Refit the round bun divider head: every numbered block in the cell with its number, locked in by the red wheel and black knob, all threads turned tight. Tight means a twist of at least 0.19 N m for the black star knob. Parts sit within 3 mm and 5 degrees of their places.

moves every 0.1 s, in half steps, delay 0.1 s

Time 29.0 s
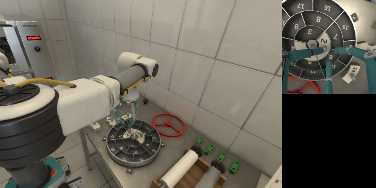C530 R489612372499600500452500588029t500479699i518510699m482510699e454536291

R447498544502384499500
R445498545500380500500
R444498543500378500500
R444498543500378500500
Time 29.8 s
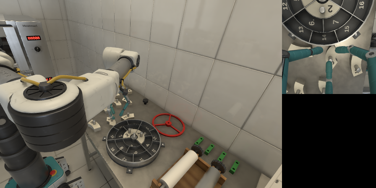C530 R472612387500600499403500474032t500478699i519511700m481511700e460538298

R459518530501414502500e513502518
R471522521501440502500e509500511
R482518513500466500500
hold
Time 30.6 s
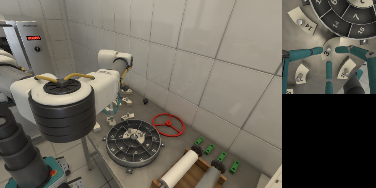C530 R466616392500600500428500430032t500478699i519511700m481511700e463540304

R497504499t500505500i496497500m504497500
R496514498
R498528497t500505500i496497500m504498500
R498538497t500505500i496498500m505498500
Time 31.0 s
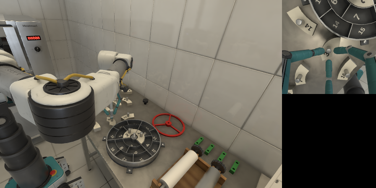C530 R466617392500600500428500430023t500483699i516509699m484509700e463540303

R497538499t500505500i496498500m504498500
R496530500t500505500i496498500m504497500
R497518502t500499500i496498500m504497500
R497508499t500498500i496498500m504497500
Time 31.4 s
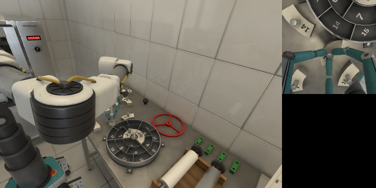C530 R466624392500600500428500430012t500488700i511506700m489506700e463541304

Rt500503499i497499499m503499499
Rt500508498i492496497m508496497
Rt500512496i488493494m513494494
Rt500511496i486492494m514492494
hold
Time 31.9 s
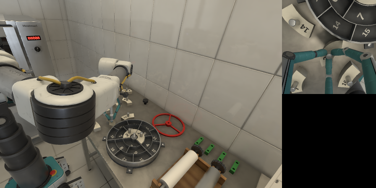C530 R466624392500600500428500430009t500489699i510506699m490505699e463541304

hold
R497480502m514493494
R497460499
R499426498500504500500
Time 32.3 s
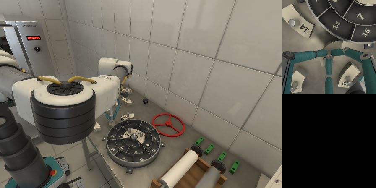C530 R466624392500600500428500430009t500489699i510506699m491505699e463541304

R502402495500512500500
R509400483500534500500
R518414471500558500500
R528444456498584501500
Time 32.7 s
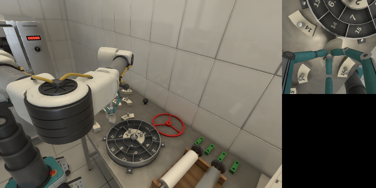C530 R467611391500600501424500435009t500489699i510506699m491505699e462539302

R537470447498602501500
R543488441498614501500
R543494439500620500500e467492450
R543496439499622498500e465494451
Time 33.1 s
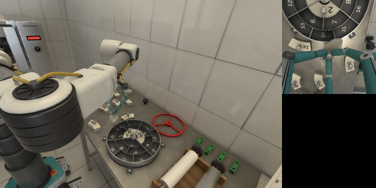C530 R473605383500600500402500482009t500489699i510506699m491505699e458537296

R543496439499622498500e467498454
R543498439499622498500
R543498439500622500500
R543498439500622500500
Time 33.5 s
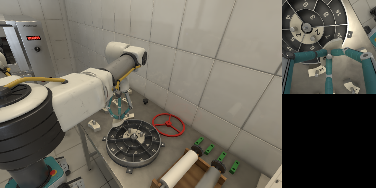C530 R481604373500600500412500548009t500489699i510506699m491505699e453536289

R542496440500622500500
R544496440499622498500
R543496441499618498500i486493494m514494494e477500476
R538500446499606498500
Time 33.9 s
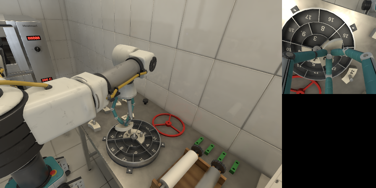C530 R488605363500600500463500593009t500489699i510506699m491505699e448534284

R532506455500590500500
R521526468500564500500
R511544482500538500500
R502548492499518498500
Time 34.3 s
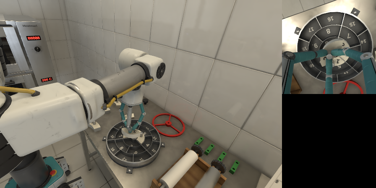C530 R494606355500600500515500599009t500490698i510506699m491505699e445534281

R498542497
R497524499
hold
hold
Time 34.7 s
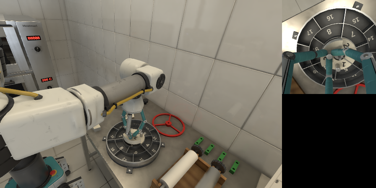C530 R495613354500600499523501597009t500490698i510506699m491505699e445534281

hold
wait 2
R497500499503502501500
R497504499505502502500
R498508497i486494494
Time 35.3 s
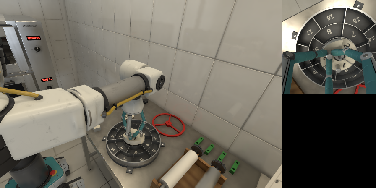C530 R495614354500600500523500597009t500490698i510506699m491506699e445534281

R497508499
R497506499
R497504502
R496504500
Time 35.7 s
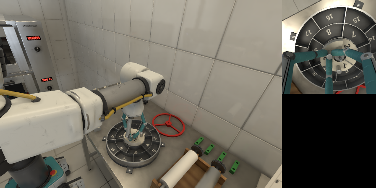C530 R495616354500600502524499597009t500490698i509507699m491506699e445534280

R496504500
R497508499
R497510499
R497512499
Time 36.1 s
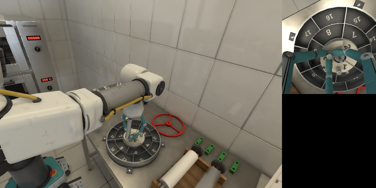C530 R495617354500600502524498597009t500490698i509507699m491506699e445534280

R496512500
R496510500i485493494m515494494
R497510502
R498510501
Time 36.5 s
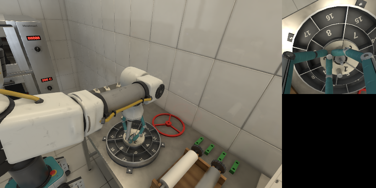C530 R495620354500600502524498597009t500490698i509507699m491506699e445534280

R497508499i486493495m514494495
hold
hold
hold
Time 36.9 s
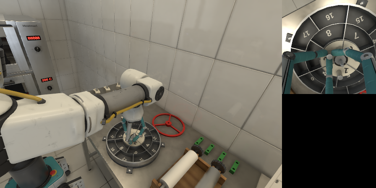C530 R495621354500600502524498597009t500490698i509507699m491506699e445534281

hold
Rt500505499i491496497m509496497
R498494501t500501500i498499500m501499500
R498482501t500499500i501500500m499500500
R497466502t500499500i501501500m499501500
R490448506500496500500t500498499i501501499m499501499
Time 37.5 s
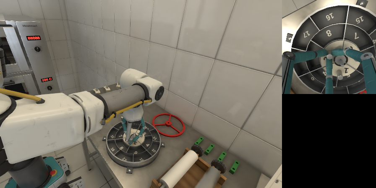C530 R495621354500600502524498597012t500489699i511508700m490507700e445534280

R479440516500490500500t500497500i502501500m498501500e499506498
R455452539500476500500t500492500i506503500m493504500
R434472562500462500500t500492501i507503500m492504500
R407488587500446500500t500494501
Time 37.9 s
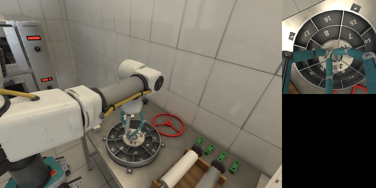C530 R492613357500600502519498598020t500484699i514509699m486509699e445534280

R389494604498436501500i503501500
R378496613500428500500
R375496616500426500500t500499500
R373498617500426500500
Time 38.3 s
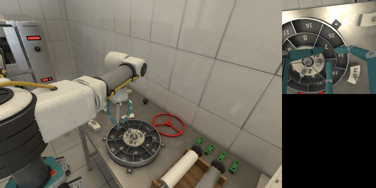C530 R477612372499600501486499599031t500478700i519512699m481511699e451535287

R373498617500426500500
R372498618500426500500
R372498618500426500500e570524635
R372496616500426500500e564516650
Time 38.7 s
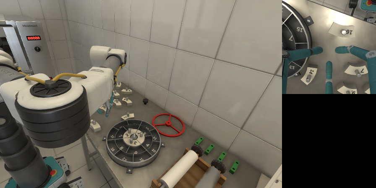C530 R457612391499600500447499585032t500478700i519512699m481512699e463539303

R372496616500426500500e556516664
R372496616500426500500e546514674
R372498616500426500500
R373498617500426500500
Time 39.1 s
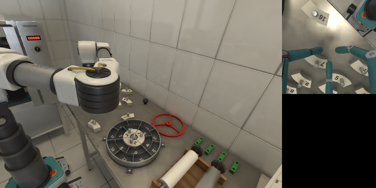C530 R437612410500600500417500556032t500478700i519512699m481512699e473542331

R372498616500426500500
R371496617503426501500
R372498616503426501500
R380502609503430501500e456506665
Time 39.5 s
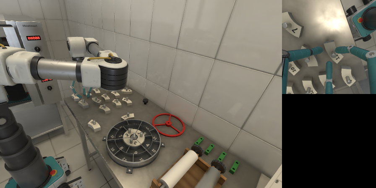C530 R416612430500600499401500517032t500478700i519512699m481512699e474545364

R392510598502436499500
R416518575502452499500
R440524552503466501500
R466520529
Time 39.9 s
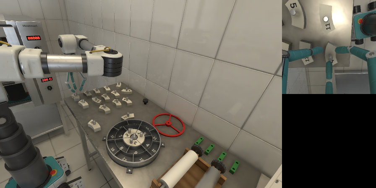C530 R399613446500600499402500481032t500478700i519512699m481512699e466546390

R484510512501490502500
hold
hold
hold
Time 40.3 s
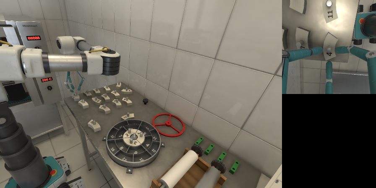C530 R395616450500600500404500472032t500478700i519512699m481512699e464547395

R497510499t500503500i498498500m502499500
R496522498t500505500i496497500m504498500
R496536498t500505500
R497540499t500505500i496498500m503498500
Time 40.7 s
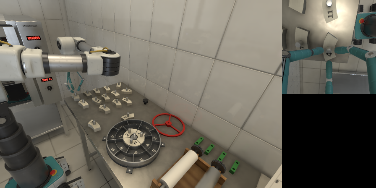C530 R395617450500600500404499472027t500481699i517510699m483511699e464548395

R497536499t500505500i496498500m503498500
R497526499t500505500i496498500m503498500
R497514499t500505500i496498500m503498500
Rt500499500i496498500m503498500
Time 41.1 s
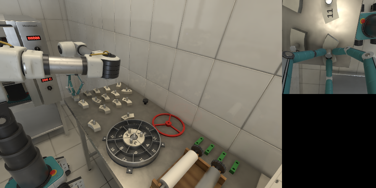C530 R395623450499600500404499472016t500487700i512507699m487508699e464552394

Ri496498500m503498500
Rt500501500i500499500m499500500
Rt500507498i495497498m505497498
Rt500511497i490494496m510494496
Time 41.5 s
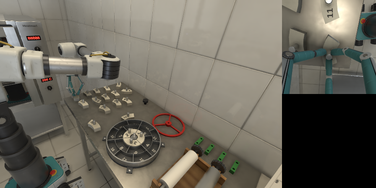C530 R395624450499600500404499472013t500487700i510506700m488507699e464552394

Ri488493495m512493496
hold
Rt500508497
hold
R497490499
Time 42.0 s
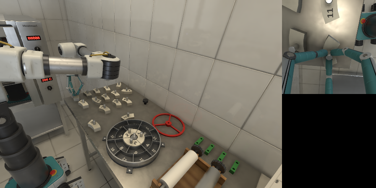C530 R395624450499600500404499472009t500490699i509505699m489506699e464552394

R497474499
R499446498
R502414496502502499500
R516400484500506500500t500509497m512494495
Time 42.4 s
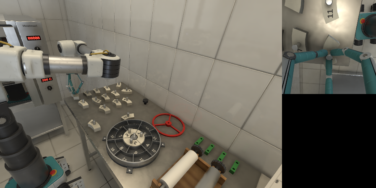C530 R395619450500600500404500472009t500490699i509505699m489506699e464550394

R539404467500512500500i487493494m514493494
R567428444499518498500
R593456425499524498500t500510497e548474374
R612480409500528500500e547484340
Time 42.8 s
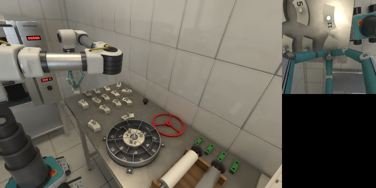C530 R402606444500600500402500479009t500490699i509505699m489506699e468543388

R621492402500530500500
R626496397498532501500
R626498397498532501500
R627498399499532498500
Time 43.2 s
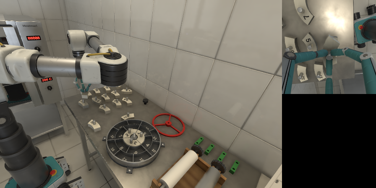C530 R422604428499600501400499496009t500491699i509505699m489507699e475541361

R627498399499532498500
R626498397499532498500
R626496397499532498500
R627496399499532498500
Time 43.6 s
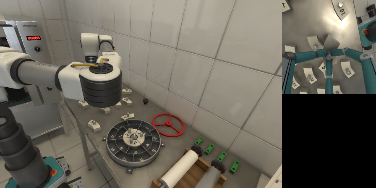C530 R444604412499600501401499514009t500491699i509505699m489507699e473541332

R628496398499532498500
R628498398499534498500
R627496396499534498500
R627496396499532498500
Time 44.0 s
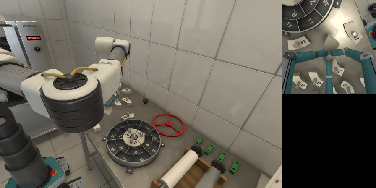C530 R465604395499600501405499532009t500491699i509505699m489507699e466539309

R627496396500532500500
R628496398500532500500
R627498399499532498500
R627496399499532498500e475496464
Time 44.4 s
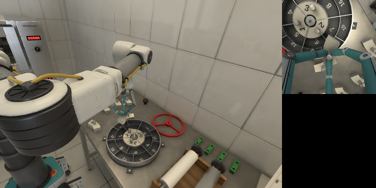C530 R486604378499600501413498549009t500491699i509505699m489507699e458537295

R625496400499532498500i486494495e483500473
R613498407499530498500e488502484
R597502420499526498500e493502492
R570516440499518498500
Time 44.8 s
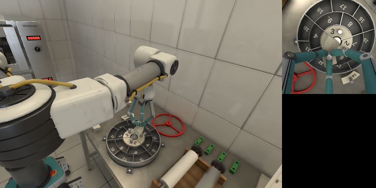C530 R506604363499600501423498563009t500491699i509506699m489507699e454536290

R542536465499512498500
R520548482
R507546492
R499532498
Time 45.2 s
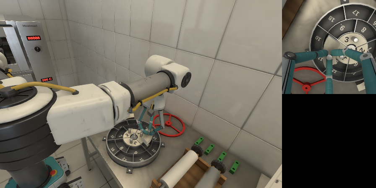C530 R514610356499600501427499568009t500491699i509506699m489507699e454536290

R497516499
hold
hold
hold
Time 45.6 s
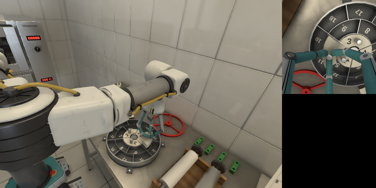C530 R514614356499600501427499568009t500491699i509506699m489507699e454536290

hold
R497500502502498499500
R498504501503496498500
R498506501
R497508499
R496506500
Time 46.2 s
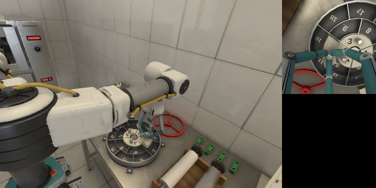C530 R515615356500600502426499567009t500491699i509506699m489507699e454536290

R496506500
R496504500
R497504499
R497506499
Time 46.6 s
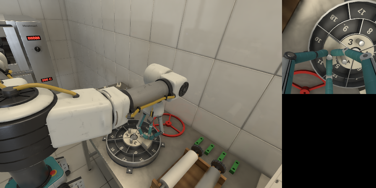C530 R515617356500600502426499567009t500491699i509506699m489507699e453536290

R497508499
R496510500
R496512500
R497512502
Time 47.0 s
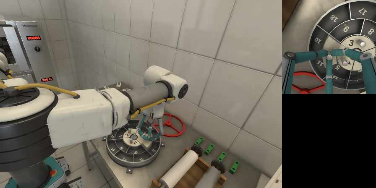C530 R515618356500600502426499567009t500491699i509506699m489507699e454536290

R498512501
R497510499t500509497i487493495m515494495
R497508499
hold
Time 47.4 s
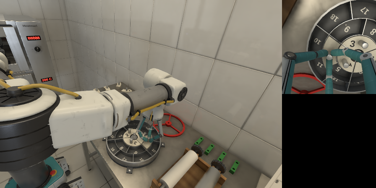C530 R515621356500600502426499567009t500491699i509506699m489507699e454537290

Rm515492494
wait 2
Rt500505498i492496497m509495497
R496496500t500501500i499499500m502499500
R496482500t500499500i501500500m499500500
R496466500t500499500i501501500m499501500
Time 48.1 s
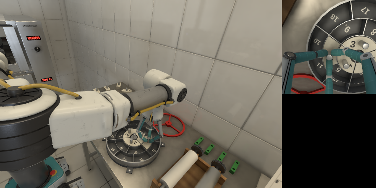C530 R515621356500600502426499567011t500490699i510506700m489507700e454537290

R491448505500498500500t500498500i501501500m499501500
R483440514500494500500t500498500i502501500m498501500
R462452535500490500500t500492500i506503500m494503500
R442472556500484500500t500490500i508504500m493504500
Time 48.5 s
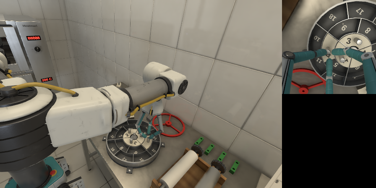C530 R513614358500600502425499566016t500487699i512508700m486509700e453536290

R417486581498478501500m496502500
R399494601498472501500m498500500
R387496612500468500500t500499500
R381498615500466500500
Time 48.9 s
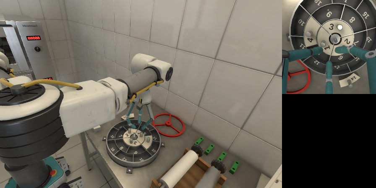C530 R501612371500600501417499556032t500478699i519511700m481511700e455536292

R381498615500466500500
R380496616500466500500e545514567
R380498616500466500500e546512582
R380496616500466500500e547506591
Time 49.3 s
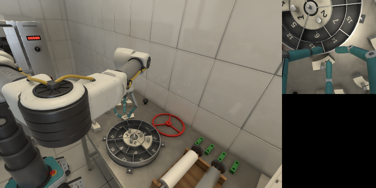C530 R482612390500600501408500539032t500478699i519511700m480511700e461539301

R381496615500466500500e545510601
R381496615500466500500e544512611
R381498615500468500500e540514627
R380498616500468500500e535514632
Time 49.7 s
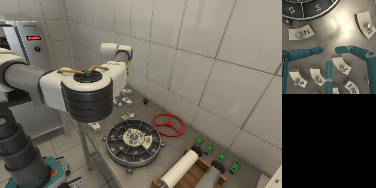C530 R463612409500600501402500521032t500478699i519511700m480511700e469540318

R380498616500466500500e527512646
R381498615500466500500
R390504606500468500500
R400510596500472500500
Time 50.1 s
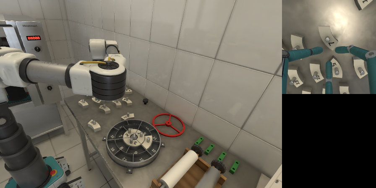C530 R444612428500600500400500502032t500478699i519511700m480511700e475542342

R421518572500480500500
R445522549501486502500
R469518527501492502500
hold
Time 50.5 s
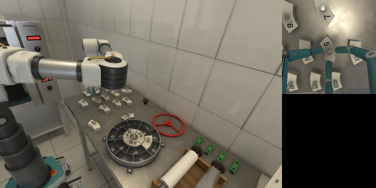C530 R432615440500600500400500491032t500478699i519511700m480511700e474545361

hold
hold
hold
R498508501t500502500i497498500m503499500
R498520501t500505500i495497500m505497500
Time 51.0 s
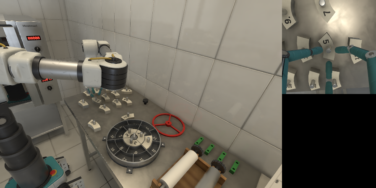C530 R431616440500600500401500489032t500478699i519511700m481511700e474546363

R497534499
R497540499t500505500i495497500m505497500
R497536499t500505500i495497500m505497500
R497526499t500505500i495497500m505497500
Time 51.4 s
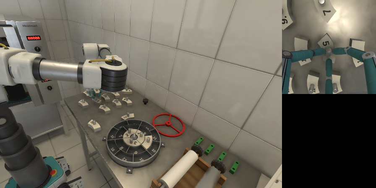C530 R431622440500600500401500489018t500484699i513507700m487507700e474548363

Rt500505500i495497500m505497500
Rt500499500i499500500m505497500
Rt500502499i496498498m504498498
Rt500507497i491494496m508495496
R497500499t500511497i487492495m511494495
